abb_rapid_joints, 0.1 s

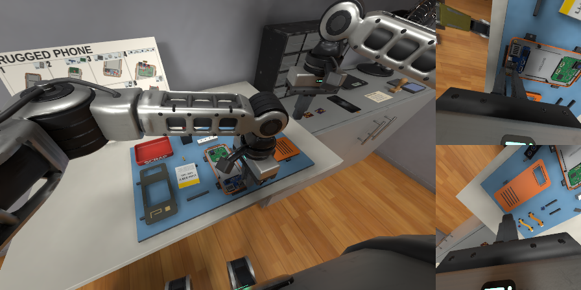R joints 85 68 -72 108 92 -104 -126, 407 -328 140, 0 0 -100, 24 97 0, 0. L joints 87 -14 -96 86 88 -85 18, 306 -153 35, 0 0 -100, 99 15 0, 14. Torso joints 383. Base. Head -15 47. Camera 117 -20 405, 65 -17 -74, -26 -97 0
T_ROB_R: MoveAbsJ [84.7,68.1,-71.6,107.9,92.1,-103.5,-126.4], vmax, fine, tool0;
T_ROB_R: g_MoveTo 0.0;
T_ROB_L: MoveAbsJ [87.0,-13.6,-95.6,85.7,87.5,-85.0,18.3], vmax, fine, tool0;
T_ROB_L: g_MoveTo 13.7;
Set_torso [383.0];
Set_base [0.0,0.0,0.0];
Set_head [-14.9,47.5];

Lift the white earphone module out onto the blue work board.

T_ROB_R: g_MoveTo 0.2;
T_ROB_L: MoveAbsJ [88.1,-12.6,-94.1,87.2,88.4,-86.3,21.2], vmax, fine, tool0;
T_ROB_L: g_MoveTo 13.0;
Set_base [0.2,0.1,0.0];
Set_head [-15.0,47.4];
